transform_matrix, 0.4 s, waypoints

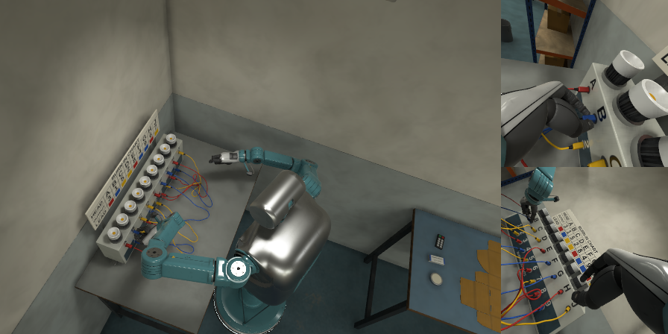R 518 -168 247, 65 29 -70, 40 66 63, 13, tips 15 27 124, 16 66 126, 6 44 74. L 554 312 147, 85 9 -52, 35 -84 42, 0, tips 13 -38 123, 16 -61 126, 7 -45 63. Base. Camera -81 610 1726, 25 -50 -83, -78 -62 14
right matrix: -0.650 0.395 0.649 0.518 0.690 0.664 0.288 -0.168 -0.317 0.635 -0.705 0.247; gripper: 0.013; thumb: 0.015 0.027 0.124; index: 0.016 0.066 0.126; middle: 0.006 0.044 0.074
left matrix: 0.402 0.345 0.848 0.554 0.536 -0.839 0.088 0.312 0.742 0.420 -0.523 0.147; gripper: 0.000; thumb: 0.013 -0.038 0.123; index: 0.016 -0.061 0.126; middle: 0.007 -0.045 0.063
base: 0.000 0.000 0.000

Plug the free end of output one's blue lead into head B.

right thumb: 0.015 0.027 0.125; index: 0.015 0.066 0.126
left matrix: 0.401 0.342 0.850 0.555 0.535 -0.840 0.086 0.312 0.743 0.420 -0.521 0.147; gripper: 0.006; thumb: 0.013 -0.031 0.123; index: 0.016 -0.066 0.125; middle: 0.007 -0.044 0.065
